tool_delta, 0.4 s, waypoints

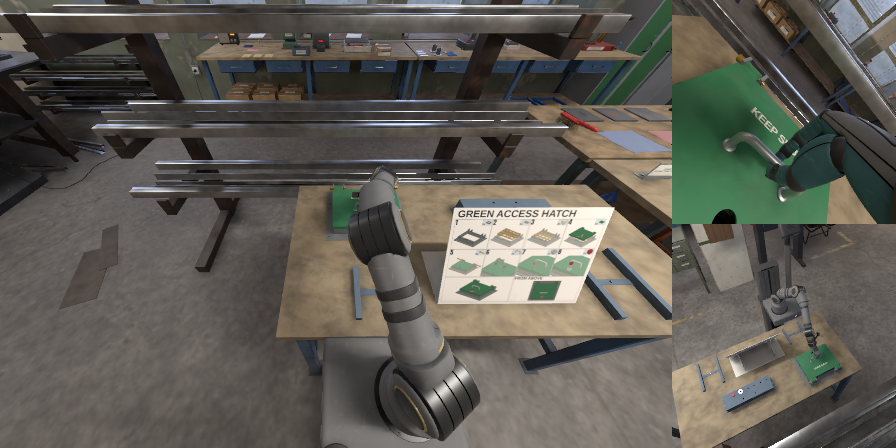R 123 584 619, 0 100 0, -1 0 100, 0, tips 13 31 104, 13 48 105, 5 37 60. Base. Head 0 49. Camera 676, 0 75 66, 100 0 0

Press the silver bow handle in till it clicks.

R500501496500500500500t501513495i502486494m500500496 B500500500 E499500
